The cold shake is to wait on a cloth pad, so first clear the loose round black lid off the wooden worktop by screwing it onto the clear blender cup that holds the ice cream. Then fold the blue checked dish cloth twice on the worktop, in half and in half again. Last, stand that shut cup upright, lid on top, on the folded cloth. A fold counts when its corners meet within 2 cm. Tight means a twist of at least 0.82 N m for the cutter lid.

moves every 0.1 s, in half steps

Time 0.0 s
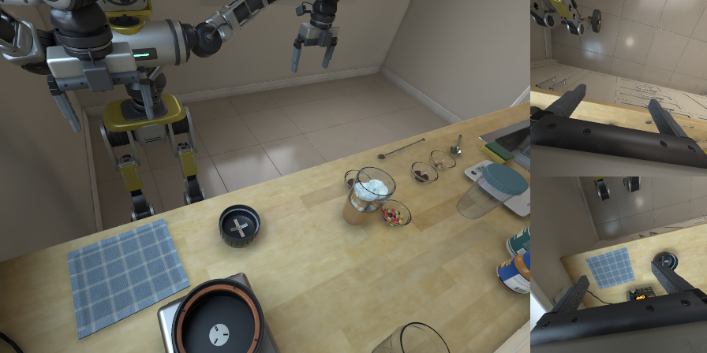C547 R442583353500600500589500545110e374542374 L549597461500600500589500545110e514559522

hold
R504504500498506499500 L501502494498494499500
R511510502495514497500 L505506484494486499500
R522520502490526494500 L511512467489474495500
R531528503487538490500 L516518451483460494500
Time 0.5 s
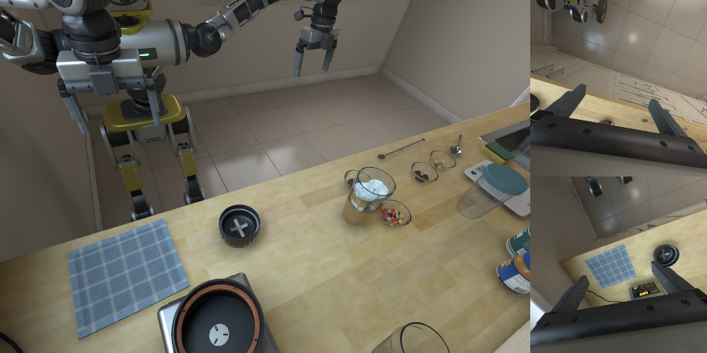C547 R445586353503600494595499532110e374541374 L551599456503600494582501558110e515559521

R538536502485548486500 L519520442477450495500
R543540503484554483500 L522522436474444496500
R546542505484556481500e520482521 L524522435472444497500
R546540505485556479500e524480526 L522524434471444498500
R545538504487556476500e525484527 L521522435468444502500
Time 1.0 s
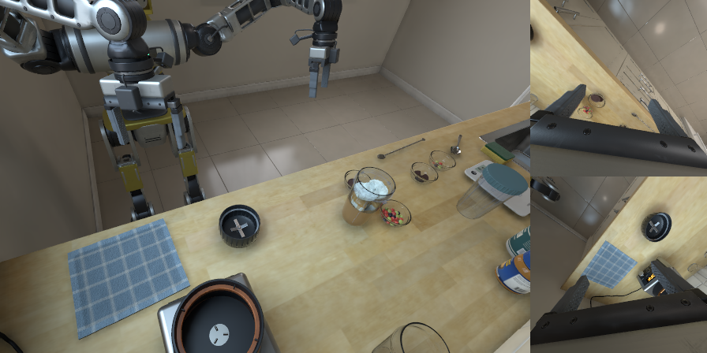C547 R457597354512596476597483483110e379537379 L556605438514596474542518589110e518560518

R543540503486554473500 L521522435466446505500
R540540503487554471500 L521522438465446507500e510504487
R540538503489552468500 L520522440466448510500e510502487
R538536502490552466500e535494524 L519522442465448511500
R537538504493552465500e537504516 L519522442462450512500
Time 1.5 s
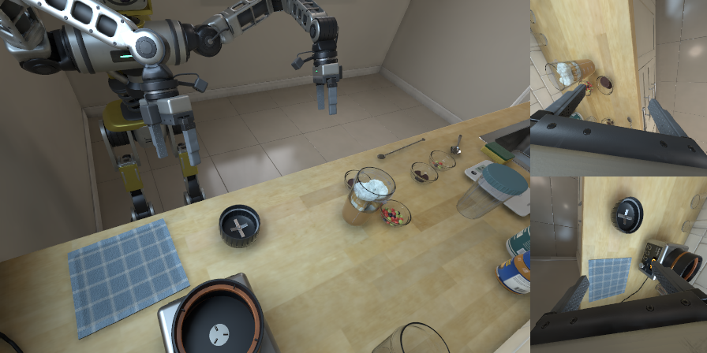C547 R468607355522588457569455443110e388534387 L562611422524585454494549587110e521561514

R537538504494550464500e537508513 L519522446460452515500
R537538504493548461500e539512510 L518522448461454518500
R536538503495546459500e537518501 L518522448460454520500
R534538502497544456500e534528490 L518522448459456522500
R534536502498544454500e531536479 L516522451458458523500
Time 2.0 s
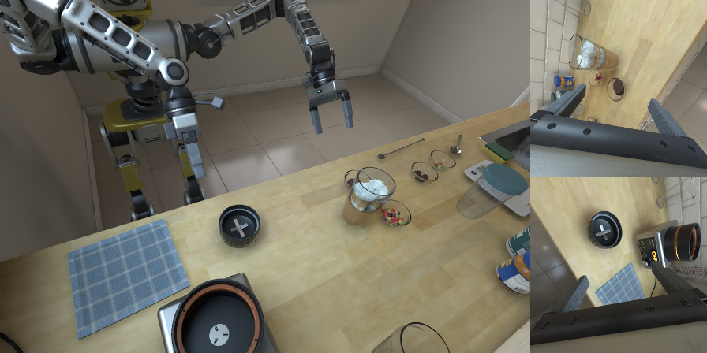C547 R478618356531575442518435426110e398539388 L567617407533570437452570552110e525564509

R533534504498542454500e532546470 L517522454457460525500e521530485
R531534503499540452500e528558461 L514522454456464527500e527568493
R531536503501538449500e529562464 L515524456454464528500e533628504
R529534502501536449500e529566468 L516522458453466530500e526662504
R529532502501534449500e531564477 L515520460453470530500e510670492
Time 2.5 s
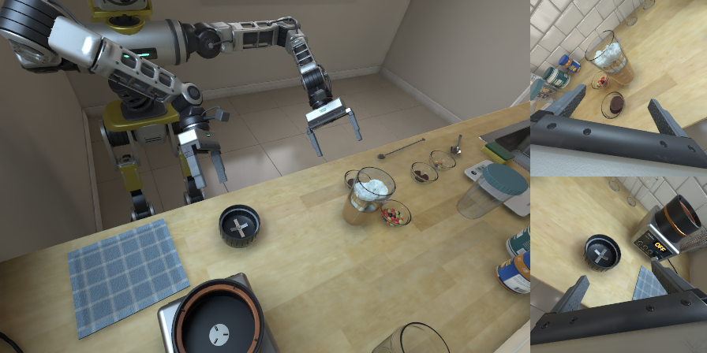C547 R486628357538559429462440430110e406554379 L571623395540550423424565502110e532588508

R527532502502530447500e526572476 L510520457456474529500e491678473
R525532501502528447500e525570482 L515526467457474532500e467686461
R522532502503526445500 L512522465452478532500e449676445
R522530502504524444500 L513526468451480534500e433656433
R522530502506522445500 L511524467453482535500e423634423
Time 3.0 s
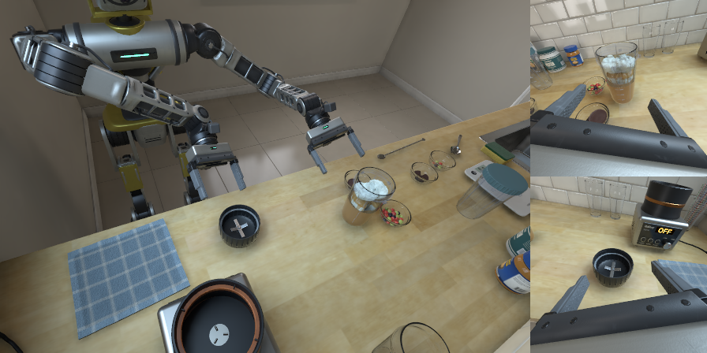C547 R493636357545540420423472443110e414572376 L574629386546528416412530463110e522634496

R522530502505520447500 L508522467456486534500e422606420
R517526503504516455500 L507518474462490528500e432574430
R512518503503510469500 L504512482471492520500e448548447
R507510500502504482500 L502508489484496511500e465528462
R504504500501502491500 L501504494492498505500e480516476
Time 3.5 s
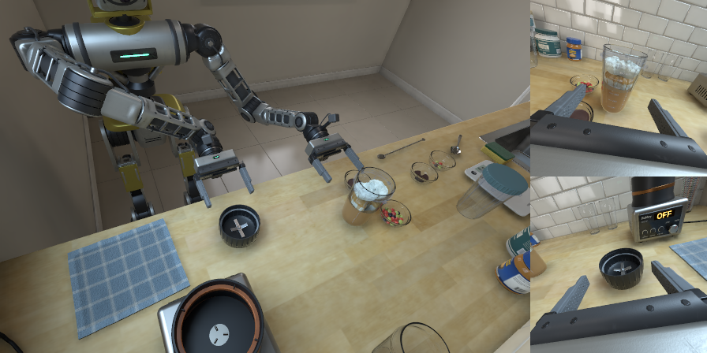C547 R497641357546528416413499452110e418584377 L576633380548514413412501452110e507653479

L501502498496500502500
hold
hold
L498500499
hold
R500504496 L503500495e496502488
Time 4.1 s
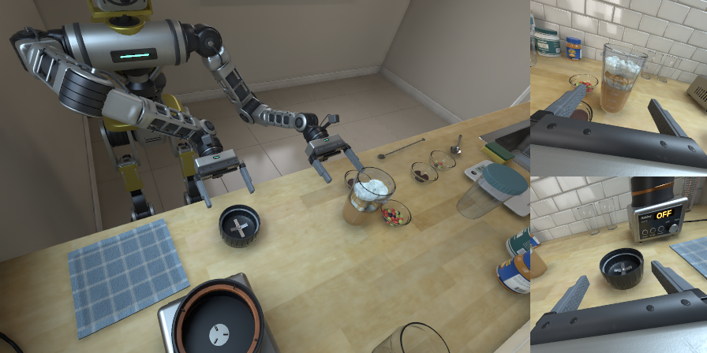C547 R497641358546528416412500452110e419585377 L576633380548514413412500452110e506653478

R504508490 L508502486e496502476
R508516479 L515508472e496500460
R514524469 L524512456e495496439
R518530462 L531512446e499490429
R519528458 L531512446e509480440
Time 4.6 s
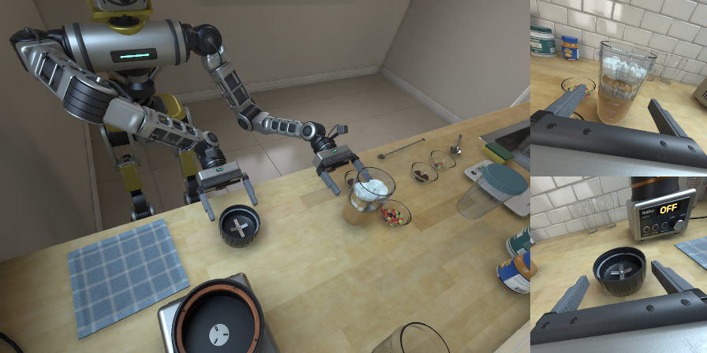C547 R500646351546528416412500452110e419589377 L581635371547514413412500452110e505652465

R521522459 L529512449e517476454
R521516459 L528510451e520472460
R519512465 L524508456500498500500e517474464
R514506473 L518504467
R509502485 L511502478
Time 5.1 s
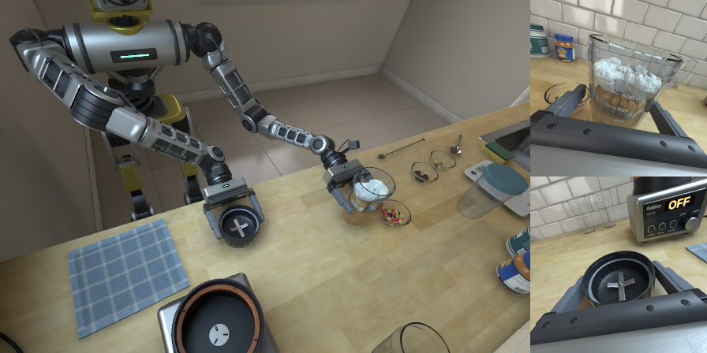C547 R505650341546528416412500452110e420595378 L588638359548514413413500451110e510646454

R504502493
hold
hold
hold
R500500500500500500460 L500500500500500500460
R500500500500500500460 L500500500500500500460
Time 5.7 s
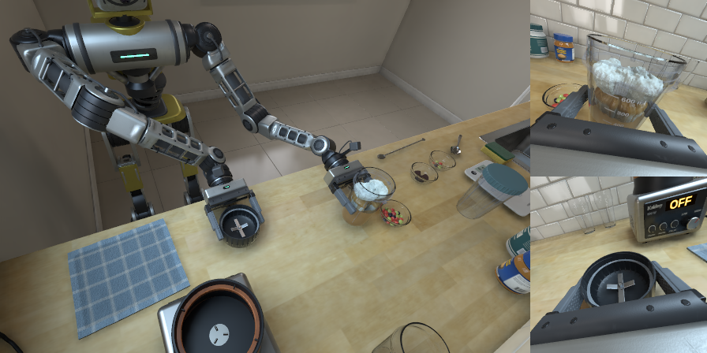C547 R505651340546528416412500452105e420596379 L588638358548514413413500451086e510645453

R500500500500500500460 L500500500500500500460
R500500500501500498490 L500500500500500500490
R500498500501500498490 L500500500500500500490
R500494500500500500490 L500496500500500500490
R500488500 L500490500
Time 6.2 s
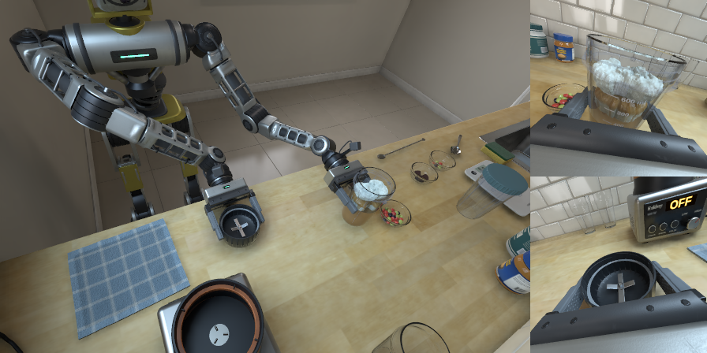C547 R505650340546528416412500452105e420595378 L588638358548514413413500451086e510645453

R500482500 L500480500
R500478500 L500472500
R498482499 L502476501
L499486502
R499498502
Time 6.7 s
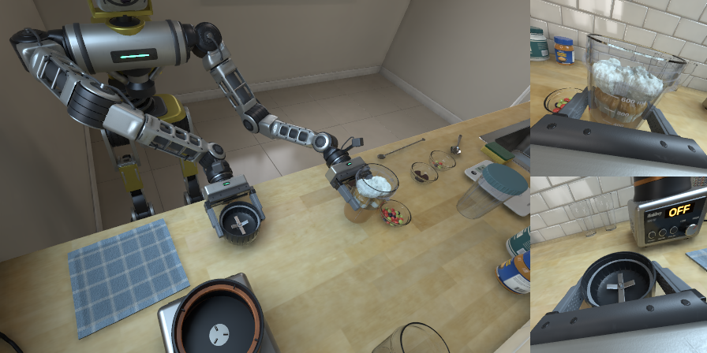C547 R505647340546528416412500452105e419593378 L589634358548514413413500451086e510644452

hold
hold
hold
R499482502496498502500 L488490500500506500500
R496462502494498506500 L476482497500512500500
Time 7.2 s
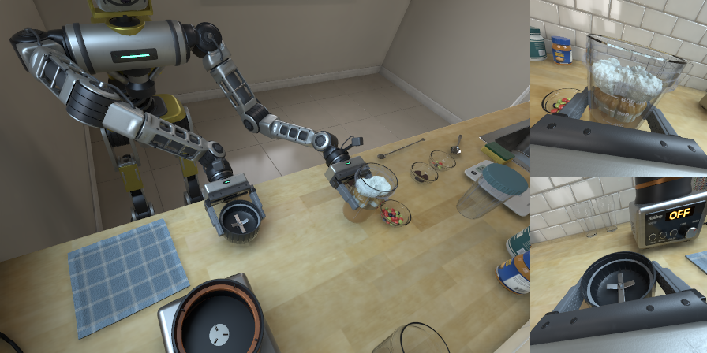C547 R505646340547527416413499451105e419592377 L588634357547514413412500453086e511644453

R495436501492498509500 L456476494498520499500
R492418502489496514500 L439480493498526499500
R491404504486494519500e486420501 L425486492498532499500
R490398505483492525500 L418492492500538500500
R490404505472490534500 L415494493500540500500
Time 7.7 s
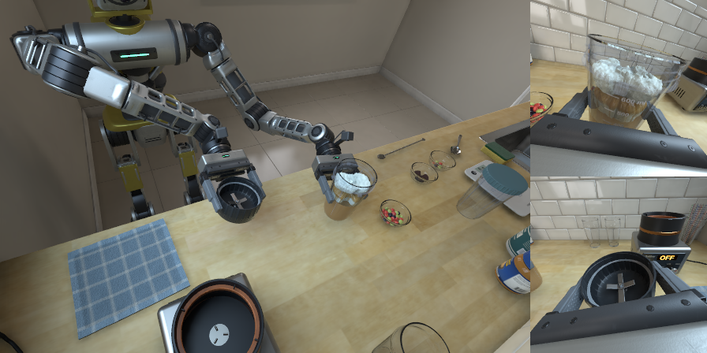C547 R503621341547524415418475448105e416574377 L569630355519514403402500481086e511645458

R487418506464490544500e485442512 L415496493500538500500
R484432507462490547500e488454512 L415496493498538499500
R485444505461490549500e490460513 L417496494498538499500
R487456506461492549500e493476507 L416498496500540500500
R489464507461494549500e495478511 L416498496500540500500
